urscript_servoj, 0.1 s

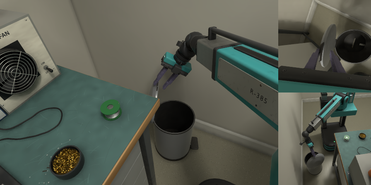R joints 49 76 105 33 -69 8, 576 -403 597, 48 21 -85, -78 -33 -53, 41. Torso joints 455. Camera 282 174 1192, 43 -57 -70, -86 -50 -11
servoj([0.8581, 1.3284, 0.105, 0.5682, -1.2069, 0.1356])
rq_move(173)
set_torso([0.455])

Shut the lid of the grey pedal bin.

servoj([0.9364, 1.2996, 0.098, 0.5991, -1.2290, 0.0417])
rq_move(174)
